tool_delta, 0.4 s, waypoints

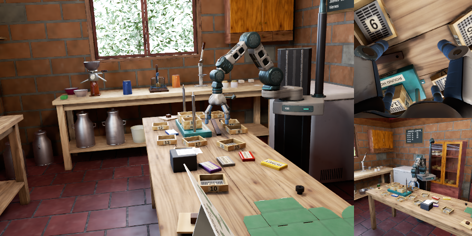R 222 453 1878, 0 100 0, -85 0 -53, 145, tips 0 -82 158, 82 0 158, 0 82 158, -82 0 158. Base. Camera 567, -1 22 97, 100 5 0

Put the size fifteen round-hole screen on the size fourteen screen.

R641548525500501480501t500500500i501500500m500500500r500500500 B500500500
